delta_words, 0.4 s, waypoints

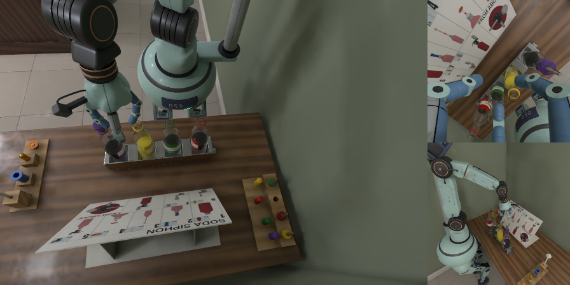R -177 479 270, -1 98 -18, -31 17 94, 51, tips 0 -34 147, 29 17 146, -29 17 147. Base. Camera 811, 9 89 44, 99 -10 0

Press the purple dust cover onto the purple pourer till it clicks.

R right 90 down 27 near 31 tipnear 10 ccw 5 tipright 1 open 1t500500500i500500500m500500500 B500500500
